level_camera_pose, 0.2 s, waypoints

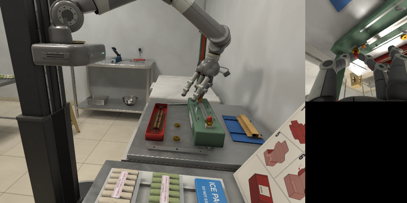R 251 256 925, -18 98 12, -72 -5 -70, 7, tips 0 -17 175, 30 99 174, 0 14 177, -30 99 174. Base. Camera 366, 1 32 95, 100 -3 0
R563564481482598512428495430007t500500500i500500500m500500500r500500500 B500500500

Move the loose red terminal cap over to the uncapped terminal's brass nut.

R563566481482598512428495430000t500534481i500497501m500450465r500498500
